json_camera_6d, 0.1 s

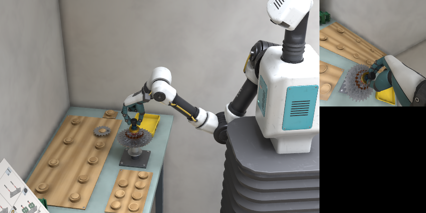R -100 57 1889, 0 85 52, -95 -17 28, 20, tips 15 29 125, 24 63 126, 6 64 125, -10 40 66, -21 39 60. Base. Camera 1208, 0 -85 -52
{"arm": {"position": [-0.100, 0.057, 1.889], "rotation": [-0.326, 0.491, -0.808, -0.945, -0.171, 0.278], "gripper": 0.020, "thumb": [0.015, 0.029, 0.125], "index": [0.024, 0.063, 0.126], "middle": [0.006, 0.064, 0.125], "ring": [-0.010, 0.040, 0.066], "little": [-0.021, 0.039, 0.060]}, "base": [0.000, 0.000, 0.000]}

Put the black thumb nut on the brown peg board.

{"arm": {"position": [-0.100, 0.057, 1.889], "rotation": [-0.326, 0.492, -0.807, -0.945, -0.171, 0.278], "gripper": 0.019, "thumb": [0.015, 0.027, 0.125], "index": [0.023, 0.063, 0.126], "middle": [0.006, 0.062, 0.125], "ring": [-0.010, 0.040, 0.066], "little": [-0.021, 0.039, 0.060]}, "base": [0.000, 0.000, 0.000]}
